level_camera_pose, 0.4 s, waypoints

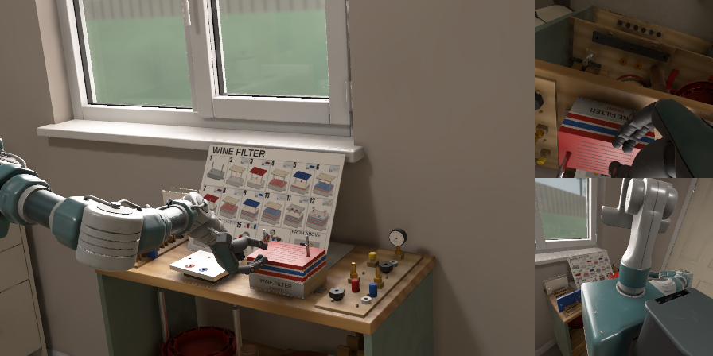R -57 591 1462, 79 18 58, -23 97 1, 15, tips 15 32 124, 24 61 125, 7 63 125, -10 42 56, -22 41 51. Base. Camera 701, -2 27 96, 100 7 0
R486648616579518558477597501015t500500500i500500500m500500500r500500500l500500500 B500500500

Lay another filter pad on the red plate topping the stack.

R471639635589530535457580541015m500499500r500499505l501498507
